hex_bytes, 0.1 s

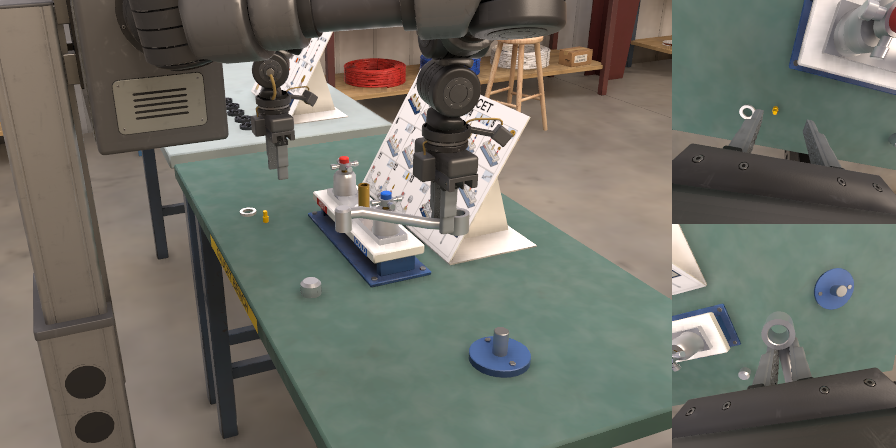R 150 469 1017, 0 100 0, 36 0 -93, 16. L -132 524 1420, 1 100 0, 36 0 -93, 56. Base. Camera 1505, -1 42 91, 100 2 0

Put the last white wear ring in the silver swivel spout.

7F06F47DE7F87F9803FFD75D7228B88008008007DE800800800
